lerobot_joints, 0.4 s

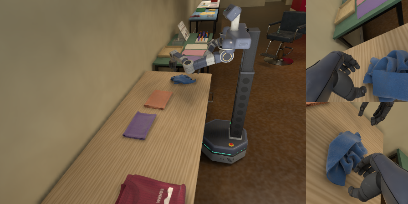R joints 58 65 -121 132 14 -83 87, 354 -140 910, 0 0 -100, 100 -1 0, 38, tips 15 20 124, 21 73 125, 4 74 125, -12 74 121, -28 76 109. L joints 10 74 -77 61 85 -59 -25, 567 -76 971, 0 0 -100, -33 94 0, 47, tips 15 -16 124, 21 -77 125, 4 -78 125, -13 -78 122, -28 -81 109. Torso joints 620. Base. Camera 145 1799 1801, 30 -79 -54, -95 -30 -9
{"right_j1.pos": 57.6, "right_j2.pos": 65.3, "right_j3.pos": -120.9, "right_j4.pos": 132.0, "right_j5.pos": 14.0, "right_j6.pos": -82.8, "right_j7.pos": 86.8, "right_grip.pos": 40, "right_thumb_x.pos": 15.0, "right_thumb_y.pos": 20.3, "right_thumb_z.pos": 124.5, "right_index_x.pos": 20.7, "right_index_y.pos": 73.2, "right_index_z.pos": 125.1, "right_middle_x.pos": 3.8, "right_middle_y.pos": 73.6, "right_middle_z.pos": 125.1, "right_ring_x.pos": -12.2, "right_ring_y.pos": 73.6, "right_ring_z.pos": 121.5, "right_little_x.pos": -27.6, "right_little_y.pos": 75.6, "right_little_z.pos": 108.9, "left_j1.pos": 9.7, "left_j2.pos": 74.4, "left_j3.pos": -77.5, "left_j4.pos": 61.5, "left_j5.pos": 85.1, "left_j6.pos": -58.7, "left_j7.pos": -24.7, "left_grip.pos": 49, "left_thumb_x.pos": 14.9, "left_thumb_y.pos": -16.1, "left_thumb_z.pos": 124.3, "left_index_x.pos": 21.2, "left_index_y.pos": -77.5, "left_index_z.pos": 125.5, "left_middle_x.pos": 3.9, "left_middle_y.pos": -78.0, "left_middle_z.pos": 125.2, "left_ring_x.pos": -12.9, "left_ring_y.pos": -77.8, "left_ring_z.pos": 122.0, "left_little_x.pos": -27.9, "left_little_y.pos": -80.6, "left_little_z.pos": 109.1, "t1.pos": 620.5, "forward.pos": 0.0, "left.pos": 0.0, "turn_left.pos": 0.0}

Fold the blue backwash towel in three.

{"right_j1.pos": 57.5, "right_j2.pos": 64.7, "right_j3.pos": -121.9, "right_j4.pos": 132.3, "right_j5.pos": 13.0, "right_j6.pos": -83.3, "right_j7.pos": 87.4, "right_grip.pos": 40, "right_thumb_x.pos": 14.6, "right_thumb_y.pos": 20.8, "right_thumb_z.pos": 123.7, "right_index_x.pos": 20.7, "right_index_y.pos": 73.3, "right_index_z.pos": 125.1, "right_middle_x.pos": 3.9, "right_middle_y.pos": 73.9, "right_middle_z.pos": 125.1, "right_ring_x.pos": -12.2, "right_ring_y.pos": 73.6, "right_ring_z.pos": 121.5, "right_little_x.pos": -27.8, "right_little_y.pos": 75.9, "right_little_z.pos": 109.2, "left_j1.pos": 8.9, "left_j2.pos": 74.4, "left_j3.pos": -77.0, "left_j4.pos": 60.7, "left_j5.pos": 85.8, "left_j6.pos": -59.2, "left_j7.pos": -26.5, "left_grip.pos": 49, "left_thumb_x.pos": 15.1, "left_thumb_y.pos": -15.5, "left_thumb_z.pos": 124.3, "left_index_x.pos": 21.2, "left_index_y.pos": -77.2, "left_index_z.pos": 125.5, "left_middle_x.pos": 3.9, "left_middle_y.pos": -78.1, "left_middle_z.pos": 125.2, "left_ring_x.pos": -12.9, "left_ring_y.pos": -78.0, "left_ring_z.pos": 122.0, "left_little_x.pos": -27.8, "left_little_y.pos": -80.8, "left_little_z.pos": 109.1, "t1.pos": 620.5, "forward.pos": 0.0, "left.pos": 0.1, "turn_left.pos": 0.0}
